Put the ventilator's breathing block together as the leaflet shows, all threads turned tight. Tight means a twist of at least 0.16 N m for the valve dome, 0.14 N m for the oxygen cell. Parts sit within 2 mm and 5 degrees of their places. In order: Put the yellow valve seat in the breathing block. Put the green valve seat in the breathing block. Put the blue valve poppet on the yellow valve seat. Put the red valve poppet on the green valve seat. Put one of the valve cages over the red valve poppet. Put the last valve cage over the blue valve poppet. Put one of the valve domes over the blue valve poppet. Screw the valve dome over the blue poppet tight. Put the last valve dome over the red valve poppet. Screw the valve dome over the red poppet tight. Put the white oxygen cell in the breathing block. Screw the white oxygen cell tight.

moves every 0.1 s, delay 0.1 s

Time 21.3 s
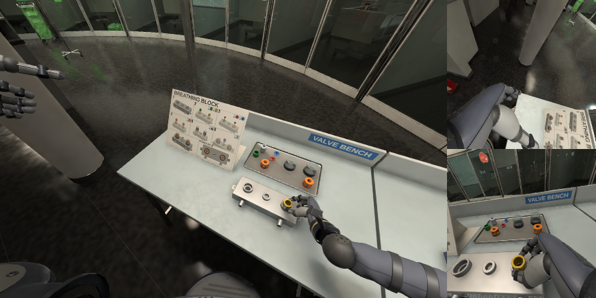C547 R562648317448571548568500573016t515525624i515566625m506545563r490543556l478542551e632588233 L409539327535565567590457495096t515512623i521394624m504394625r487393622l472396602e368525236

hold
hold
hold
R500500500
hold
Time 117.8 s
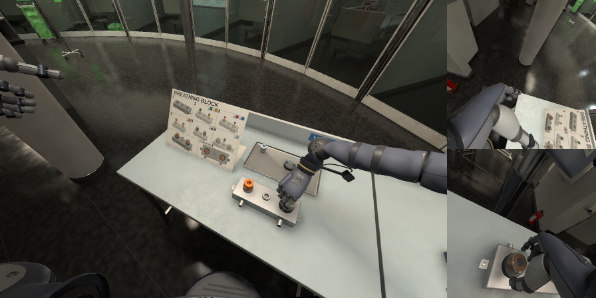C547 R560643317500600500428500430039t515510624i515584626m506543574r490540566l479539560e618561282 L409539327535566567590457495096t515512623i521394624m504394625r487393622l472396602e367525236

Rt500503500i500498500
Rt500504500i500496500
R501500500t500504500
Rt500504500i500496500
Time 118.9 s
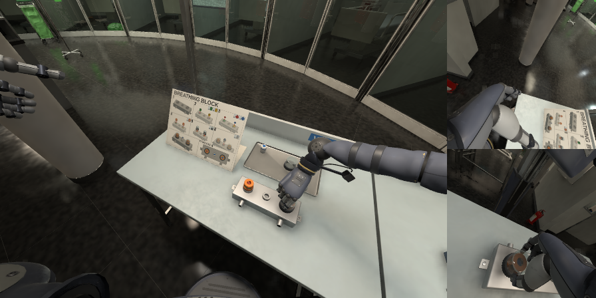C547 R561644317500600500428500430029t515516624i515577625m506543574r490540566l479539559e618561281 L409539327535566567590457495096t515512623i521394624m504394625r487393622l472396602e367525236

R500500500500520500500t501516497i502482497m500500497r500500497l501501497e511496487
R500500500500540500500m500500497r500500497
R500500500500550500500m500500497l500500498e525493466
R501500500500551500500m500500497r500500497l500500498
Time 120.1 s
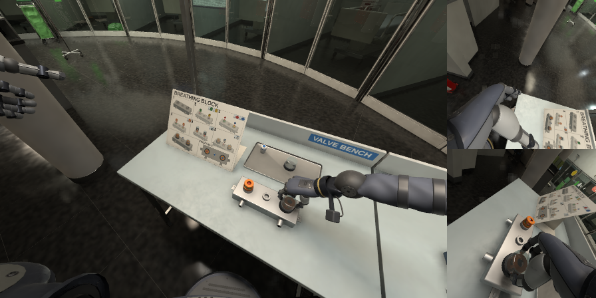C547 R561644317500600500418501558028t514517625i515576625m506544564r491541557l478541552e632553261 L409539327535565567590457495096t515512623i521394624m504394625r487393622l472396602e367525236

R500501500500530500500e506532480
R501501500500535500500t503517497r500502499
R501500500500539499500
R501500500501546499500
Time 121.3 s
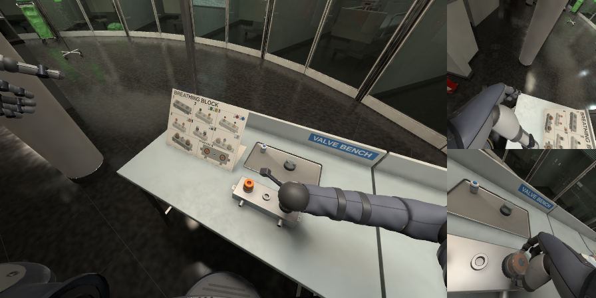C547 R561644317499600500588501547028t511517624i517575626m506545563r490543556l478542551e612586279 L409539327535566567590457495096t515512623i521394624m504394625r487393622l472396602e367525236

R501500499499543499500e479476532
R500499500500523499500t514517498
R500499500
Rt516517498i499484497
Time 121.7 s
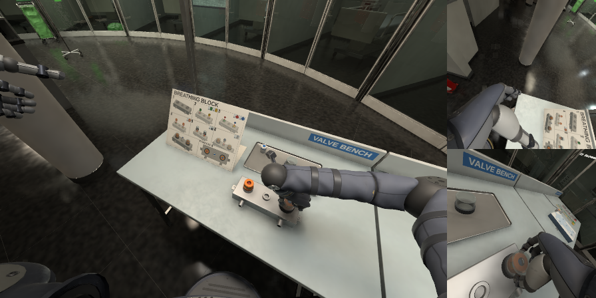C547 R561644316500600500600500502028t507517624i517575626m506545563r490543556l478542551e607580287 L409539327535566567590457495096t515512623i521394624m504394625r487393622l472396602e367526236

hold
Rt509510499i499491498e499497502
Rt499501500i501499500
Rt497499499i502502500e499495503
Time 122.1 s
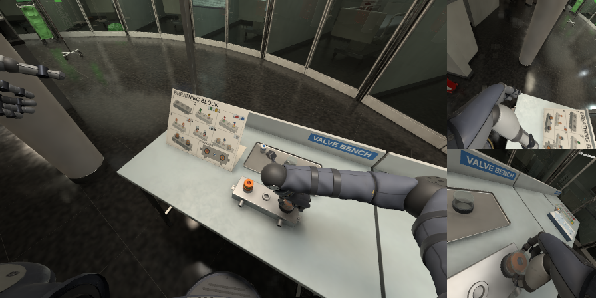C547 R561644316500600500600500502028t510516624i516575626m506545563r490543556l478542551e607579288 L409539327535565567590457495096t515512623i521394624m504394625r487393622l472396602e367526237

Rt498497500i502503500
Rt500496500i501503500
Rt502493500i500507500m500499502r500499502l500499501
Rt505493500i499508500m500499506r500498504l500498503
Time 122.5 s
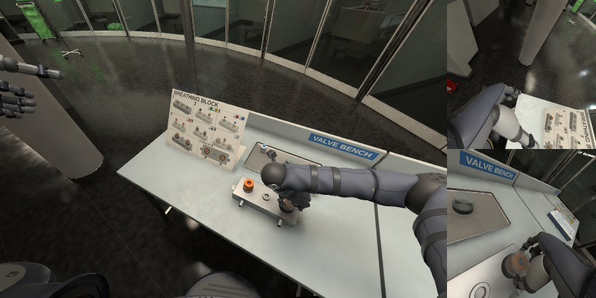C547 R561644317500600500600500501033t507514624i518578626m506545563r490543556l478542551e607578288 L409539327535566567590457495096t515512623i521394624m504394625r487393622l472396602e367525236

Rt506495501i498506500r500496505l501498506
Ri498503500m500500506r500498506l500499503
Rm500500506r500500504
Rt502500500r500501503l500500502
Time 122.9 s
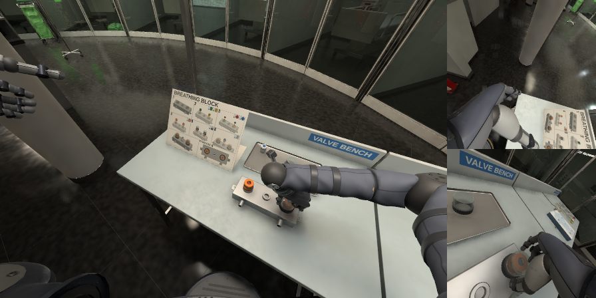C547 R561644317500600500600500501043t513507624i516586626m506543569r490540561l478540556e607578288 L409539327535566567590457495096t515512623i521394624m504394625r487393622l472396602e367526237

Rr500500502e499494503
Rr500500502
R500499500m500500501r500500502l500500502
R500494501500499500500e500493502
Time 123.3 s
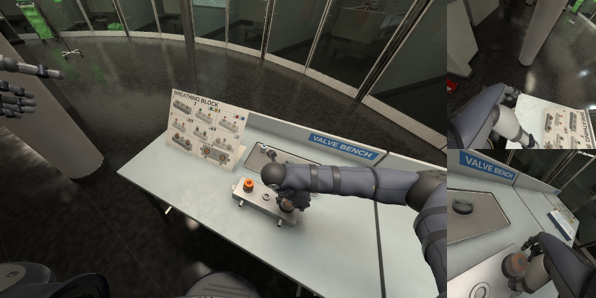C547 R561644317500600500600500501043t515507624i515586626m506543574r490540564l478540557e606576289 L409539327535566567590457495096t515512623i521394624m504394625r487393622l472396602e367525237

R500485504500497500500e502481505
R500481508500493500500l501499501e502476506
R500485515500488500500e502480504
R500491523500484500500
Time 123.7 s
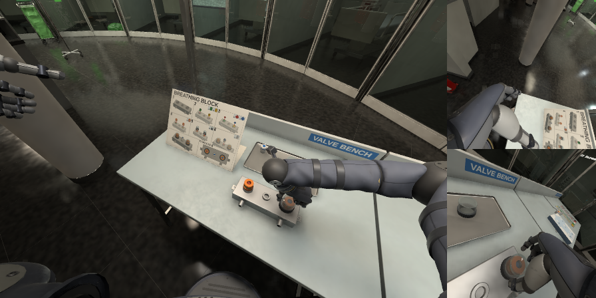C547 R561638319500600500600500509043t515507624i515586626m506543574r490541566l478539559e607568291 L409539327535566567590457495096t515512623i521394624m504394625r487393622l472396602e367525237

R500496532500483500500
R501499536500483500500
R502501536500483500500
R503502533500482500500e501490501
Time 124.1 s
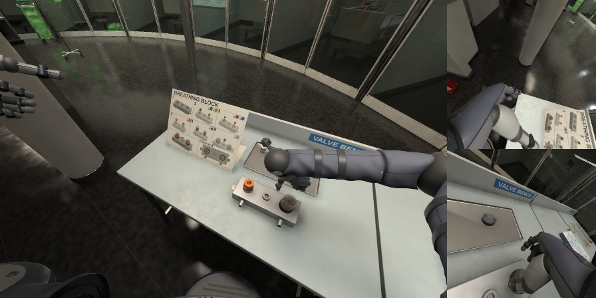C547 R561636331500600500595500530043t515507624i515586626m506543574r490540566l479539559e606565292 L409539327535566567590457495096t515512623i521394624m504394625r487393622l472396602e367526237

R506503531500482500500
R509503530501483500500
R512502529501483500500e509501493
R515502527501483500500e510500492
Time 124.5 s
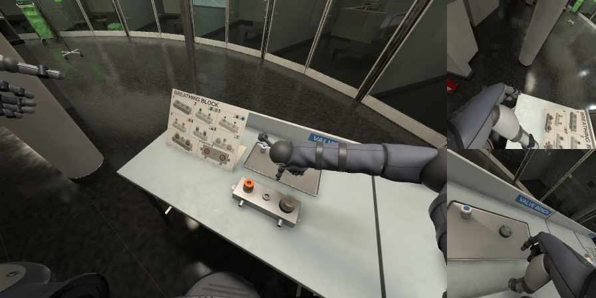C547 R563638345500600499584500554043t515507624i515586626m506543574r490540566l479539559e607562292 L409539327535565567590457495096t515512623i521394624m504394625r487393622l472396602e367526237

R517503526500483501500
R520503527500483501500
R524504528501483500500
R525506527501483500500
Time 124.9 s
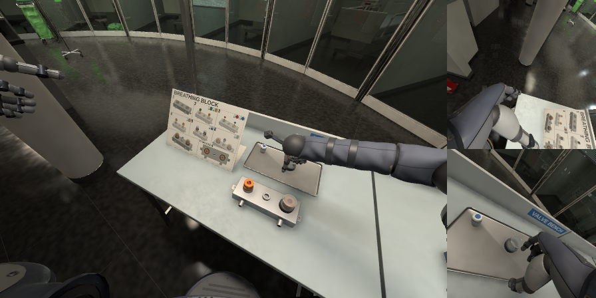C547 R570639357500600499567501574043t515507624i515586626m506543574r490540566l479539559e611562289 L409539327535566567590457495096t515512623i521394624m504394625r487393622l472396602e367525237

R521508521500484500500
R515509515500486500500e505500495
R510511509501490500500e502501498
R506509505501495500500
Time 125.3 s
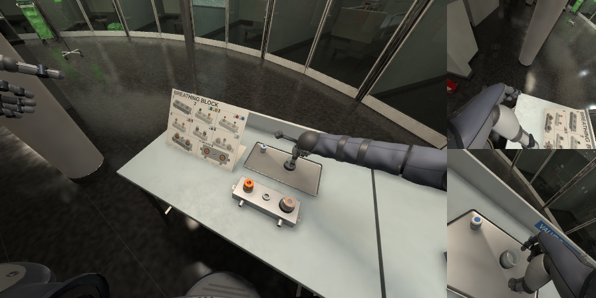C547 R580642368500600499545500589043t515507624i515586626m506543574r490540566l479539559e614562286 L409539327535566567590457495096t515512623i521394624m504394625r487393622l472396602e367525236

hold
R500501500
hold
hold
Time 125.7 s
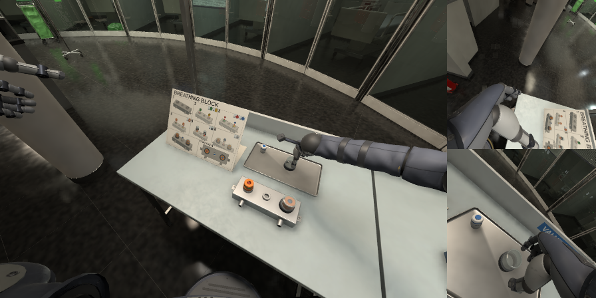C547 R581644368500600500543500590043t515507624i515586626m506543574r490540566l479539559e614563286 L409539327535566567590457495096t515512623i521394624m504394625r487393622l472396602e367525237

hold
R503503507500499501500
R505507513
R503513511
R501517505
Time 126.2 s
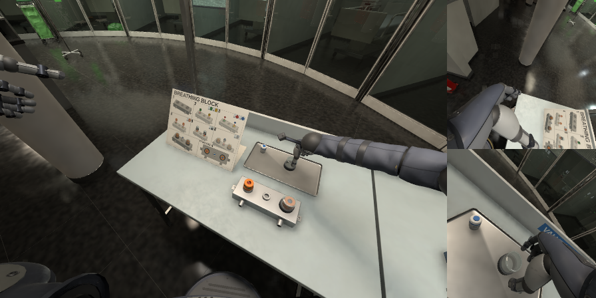C547 R582646372500600500542500591043t515507624i515586626m506543574r490540566l479539559e612565288 L409539327535566567590457495096t515512623i521394624m504394625r487393622l472396602e367525237

R501517501
R500515500
R500509500
R500503500
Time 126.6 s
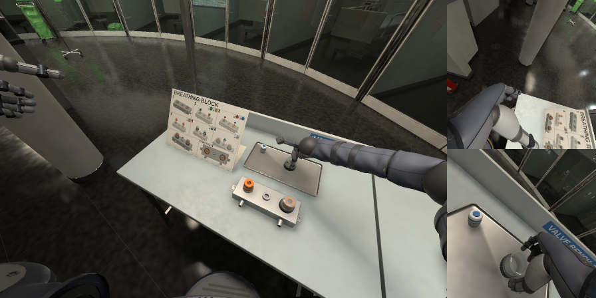C547 R582653373500600500542500591043t515507624i515586626m506543574r490540566l479539559e610568288 L409539327535566567590457495096t515512623i521394624m504394625r487393622l472396602e367525237

hold
hold
Rt500504500i499496500
hold
Rt500504500
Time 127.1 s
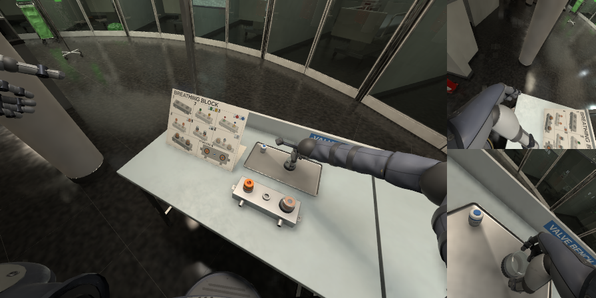C547 R582654373500600500542500591040t515508624i515584626m506543574r490540566l479539559e610569288 L409539327535566567590457495096t515512623i521394624m504394625r487393622l472396602e367525237

Rt500504500i500496500
Ri500496500
Rt500503500i500495500
Rt500503500i500494500
Rt500504500i500494500
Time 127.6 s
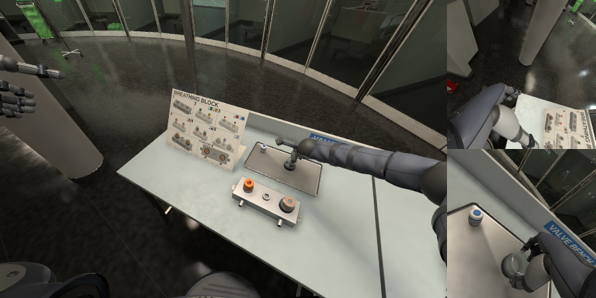C547 R582654373500600500542500591032t515513624i515578626m506543574r490540566l479539559e610568288 L409539327535566567590457495096t515512623i521394624m504394625r487393622l472396602e367525237

Rt500504500i500497500
Ri501495499
Rt501508499i501491498m500500497r500500498l500500498
Rt501511499i502487498r500500497
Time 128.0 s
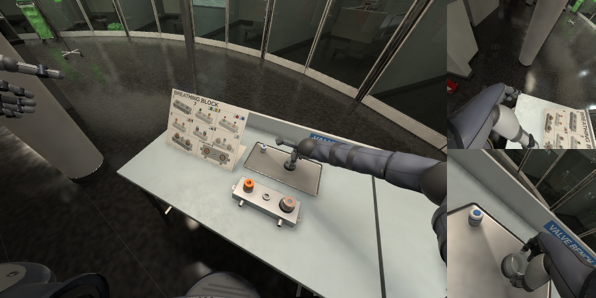C547 R582654373500600500542500591030t515514625i515576626m506543574r490540566l479539559e610568288 L409539327535566567590457495096t515512623i521394624m504394625r487393622l472396602e367525237

R499494499t501512498m500500497l501500497
R497483498500498500500t501513498i501488498m500500497r500500497
R489475493500496500500m500500497r500500497l501501497e507484497
R476472484500492500500m500500497e508481496
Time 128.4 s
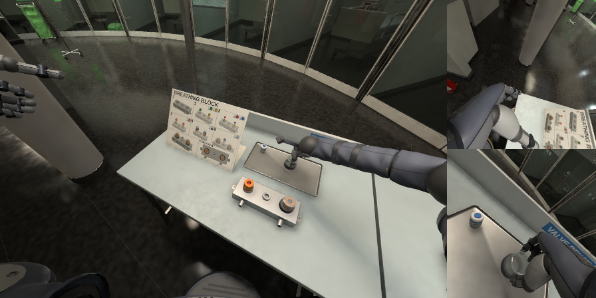C547 R581649372500600500540500591029t515515624i515575625m507543570r490540562l479539556e611567288 L409539327535566567590457495096t515512623i521394624m504394625r487393622l472396602e367525236

R467474477500490500500t501512499m500500497r500500497l500500498
R462479474500491500500m500500497l500500498
R460483473500492500500m500500497r500501497l500500498
R460484473499491500500e499491502
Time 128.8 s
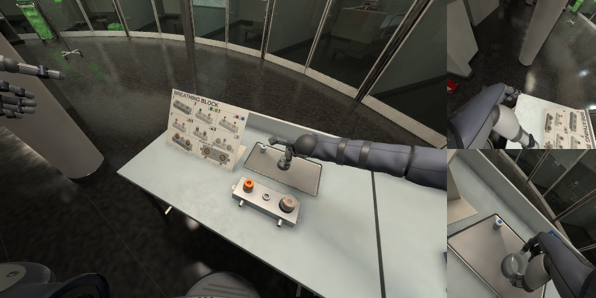C547 R566639362500600501528499596029t515515624i515574625m507543566r490540559l479540553e614561286 L409539327535566567590457495096t515512623i521394624m504394625r487393622l472396602e367526237

R460484473499490500500m500501497r500501498l500501498e497490504
R460485473500490500500e494493506
R460485473500490500500t501513498r499501498e493494507
R459484473499491500500e489495510
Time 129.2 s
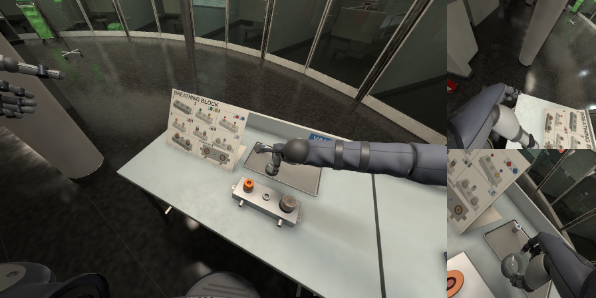C547 R549632350500600501514499599030t515515625i515574625m507544563r491541557l479541551e613557287 L409539327535566567590457495096t515512623i521394624m504394625r487393622l472396602e367526237

R460486473499492500500e488496511
R461489475500491500500e487495512
R469497480500491500500e488499510
R482506488499493500500e492504506
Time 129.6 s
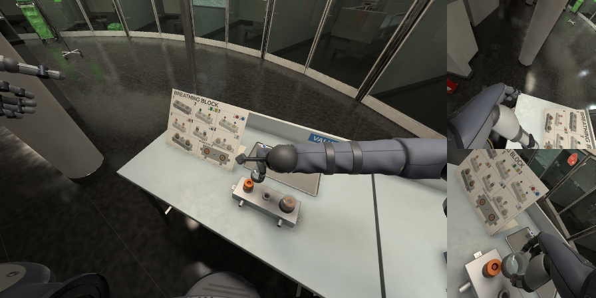C547 R532626339500600501500499600030t515515624i515574625m507544563r490542556l478541551e608555292 L409539327535566567590457495096t515512623i521394624m504394625r487393622l472396602e367526237

R493508494499496501500e496505502
R499505498
hold
hold
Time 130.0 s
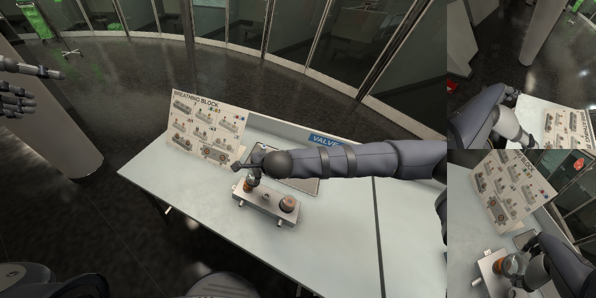C547 R529629336500600500495500600030t515515624i515574625m507544563r490542556l478541551e606557293 L409539327535566567590457495096t515512623i521394624m504394625r487393622l472396602e367526237

hold
hold
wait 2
R499500500
R497501500
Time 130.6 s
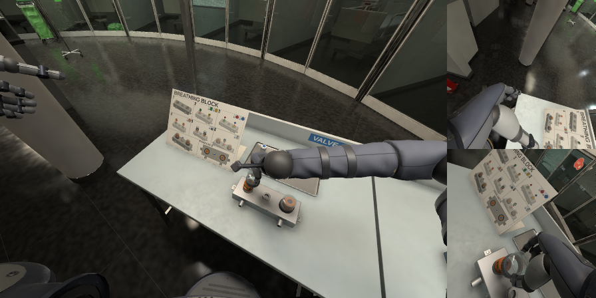C547 R529629336500600500495500600030t515515624i515574625m507544563r490542556l478541551e606557293 L409539327535566567590457495096t515512623i521394624m504394625r487393622l472396602e367526237

R495502500
R495502501
R495502501
R496503500
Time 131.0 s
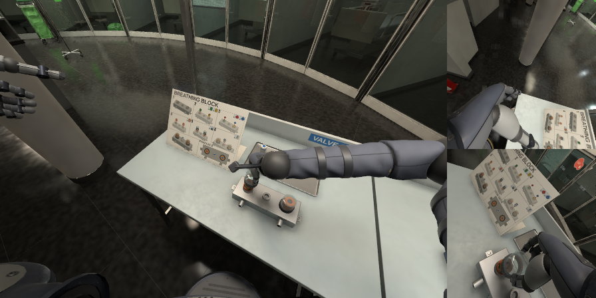C547 R527630337500600500495500600030t515515624i515574625m507544563r490542556l478541551e604558295 L409539327535566567590457495096t515512623i521394624m504394625r487393622l472396602e367526237

R497503500
R498504500
R499505500
R499505500
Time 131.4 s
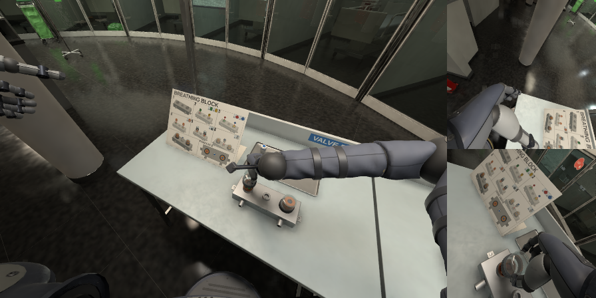C547 R526631337500600500495500600030t515515624i515574625m507544563r490542556l478541551e603559295 L409539327535566567590457495096t515512623i521394624m504394625r487393622l472396602e367526237

R500505500
R500506499
R501506499
R500505500
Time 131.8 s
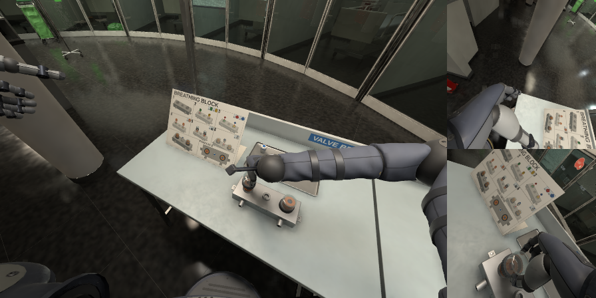C547 R525634337500600500495500600030t515515624i515574625m507544563r490542556l478541551e603561295 L409539327535566567590457495096t515512623i521394624m504394625r487393622l472396602e367526237

R500505501
R500505500
R500505499
R500505499
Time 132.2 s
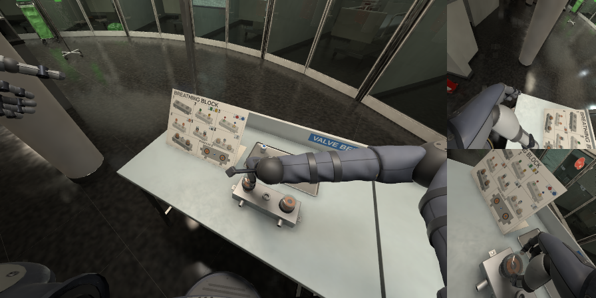C547 R525636337500600500495500600030t515515624i515574625m507544563r490542556l478541551e602562295 L409539327535566567590457495096t515512623i521394624m504394625r487393622l472396602e367526237

R500505500
R500505500e499500501
R500506500e499500501
R500505500
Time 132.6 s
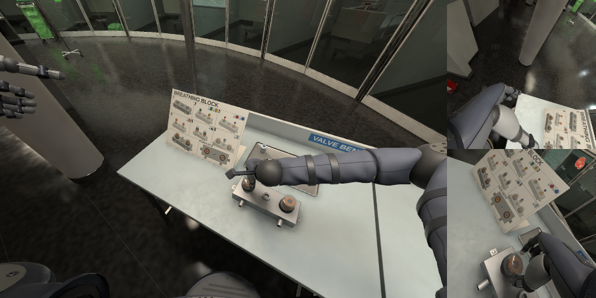C547 R525639336500600500495500600030t515515624i515574625m507544563r490542556l478541551e602563296 L409539327535566567590457495096t515512623i521394624m504394625r487393622l472396602e367526237

R501505500
R501505500
R501505500
R500505500
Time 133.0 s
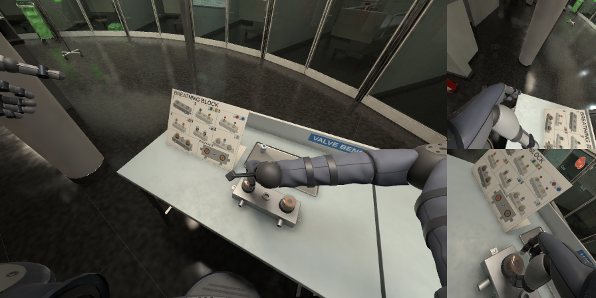C547 R526641337500600500495500600030t515515624i515574625m507544563r490542556l478541551e602564296 L409539327535566567590457495096t515512623i521394624m504394625r487393622l472396602e367526237

R499504500
hold
hold
R500502501500520500500t501512499r500501500l500501500
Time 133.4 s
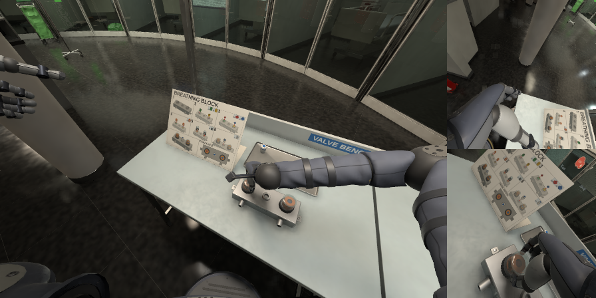C547 R525642337500600500495500600030t515514624i514574625m507544563r490542556l478541551e601565296 L409539327535565567590457495096t515512623i521394624m504394625r487393622l472396602e367526237

R500502501500540500500e471516514
R500501501500548500500i501490499
R500501501500549499500t502511499i501491499
R500502500500549499500t504512499e463522510
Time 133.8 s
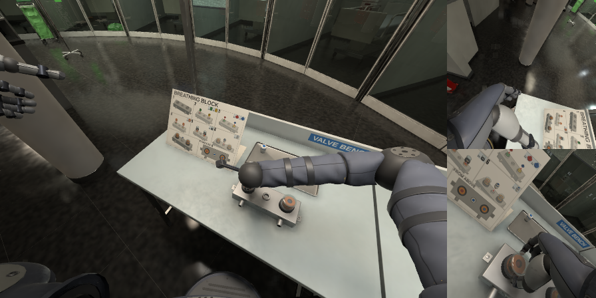C547 R526642337499600500549501587030t513514624i515573625m507544563r490543556l478542551e592571300 L409539327535565567590457495096t515512623i521394624m504394625r487393622l472396602e367526237

R500502500500549499500e464512510
R500502500500549500500e466509508
R500502500500549500500e469501508
R500502500500548499500e470489510
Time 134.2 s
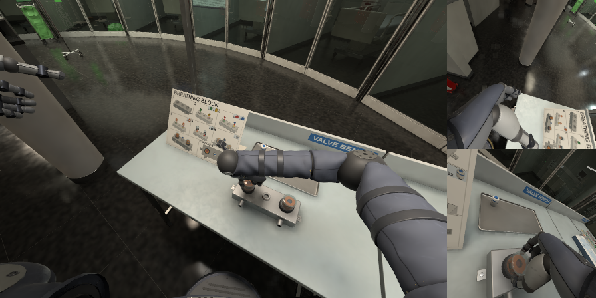C547 R526642337499600500595501532030t513514624i515574625m507544563r490543556l478542551e578577304 L409539327535565567590457495096t515512623i521394624m504394625r487393622l472396602e367526237

R500502501500545499500e475484509
R500501501500529500500 Le501497498
R500501501500511500500
Rt505510499
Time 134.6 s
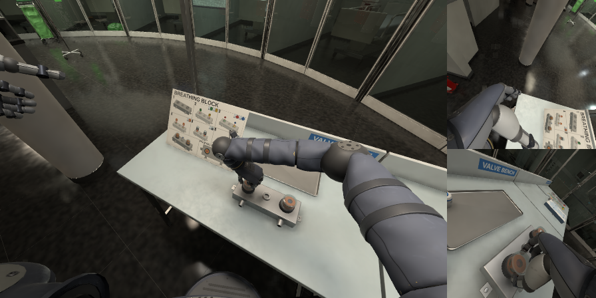C547 R526642336500600500598500481030t513515624i514575626m507544563r490543556l478542551e569573307 L409539327535565567590457495096t515512623i521394624m504394625r487393622l472396602e368525236

hold
R500500501
hold
hold
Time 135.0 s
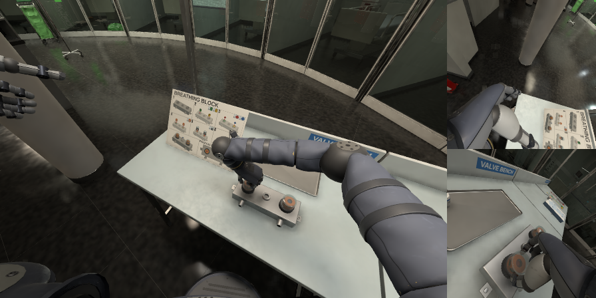C547 R526642336500600500598500481030t514515624i514575626m507544563r490543556l478542551e568573307 L409539327535565567590457495096t515512623i521394624m504394625r487393622l472396602e368525236

hold
Rt503509499i501491498m500501500
Rt501504500i500496500m500501500
Rt500499500i500501500m500499500
Rt500498500i500502500m500499500
Rt500497500i500503500
Rt500496500i500504500
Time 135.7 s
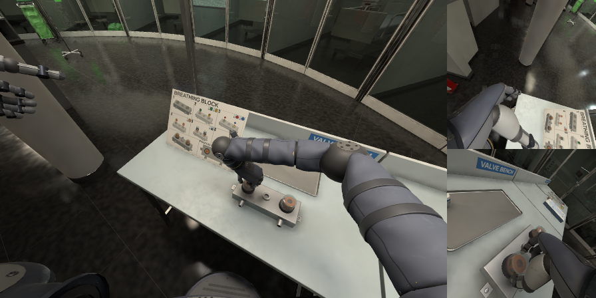C547 R526642336500600500598500481032t514513624i514577626m507544563r490543556l478542551e568573307 L409539327535566567590457495096t515512623i521394624m504394625r487393622l472396602e367525236

Rt501495500i501507500m500500504r500499502l501498502
R500500499t501498500i501505500m500500506r500498506l501497503
Rm500500506r500499505l501498505
Rm500500506r500499503
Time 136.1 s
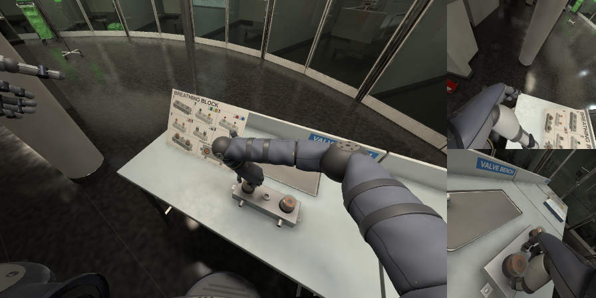C547 R526643336500600500598500481039t515510624i515583626m507544568r490541561l479539554e568573307 L409539327535566567590457495096t515512623i521394624m504394625r487393622l472396602e367525236

R500500500500498500500m500500505r500500502l500500502
R500500501500482500500m500500504r500500502l500500502
R500501502500461500500r500500503
R500501501500450500500e520481500
